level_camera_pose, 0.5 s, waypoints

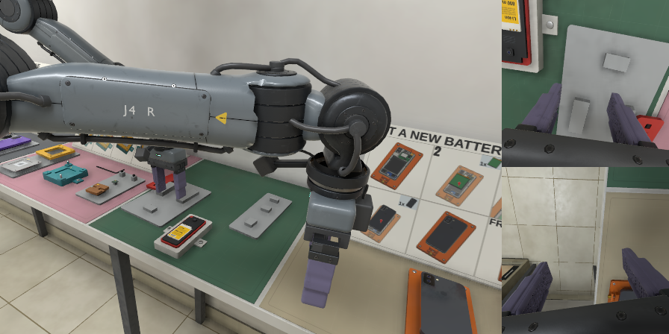R 107 290 313, -1 100 0, 26 0 97, 94. L -191 413 707, 6 100 -4, -85 8 51, 62. Base. Camera 470, 2 43 90, 100 -6 0
R527573328499600500526500597094 L452603427506600496415508551062 B500500500

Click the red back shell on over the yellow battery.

R527572328499600500526500597094 L438603464513599491419516556062
